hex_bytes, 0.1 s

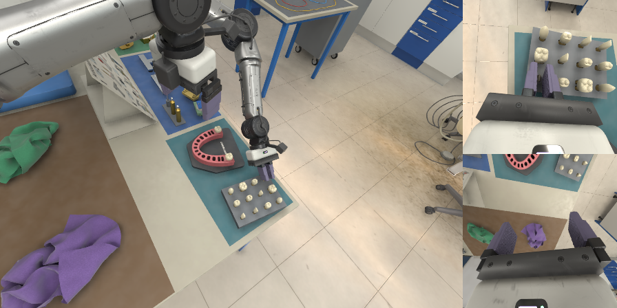R -43 276 318, 9 99 7, 80 -3 -60, 94. L 210 622 352, 34 59 -73, -90 -1 -43, 13. Base. Camera 676, 11 82 57, 99 -13 0

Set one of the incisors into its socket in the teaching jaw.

8008008008008008000008738027B3800800800FFF800800800
